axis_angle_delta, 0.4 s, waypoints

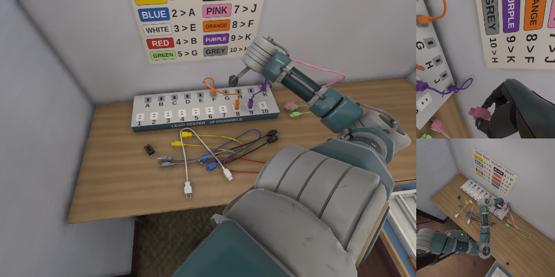R 352 -624 239, -35 -60 -72, 86 -51 1, 8, tips 17 30 124, 16 59 125, 7 45 63, -11 44 56, -22 42 51. Base. Head -45 57. Camera 100 -55 692, 38 -38 -84, -71 -71 0

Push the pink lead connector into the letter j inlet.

position: 7.6 -3.3 -9.6; rotation: -0.04 -0.07 -1.00 6.7; gripper: 0.0; thumb: 0.3 3.1 -1.3; index: 0.6 -3.0 -1.5; middle: 0.0 0.0 0.0; ring: 0.0 0.0 0.0; little: 0.0 0.0 0.0
base: 0.0 0.0 0.0
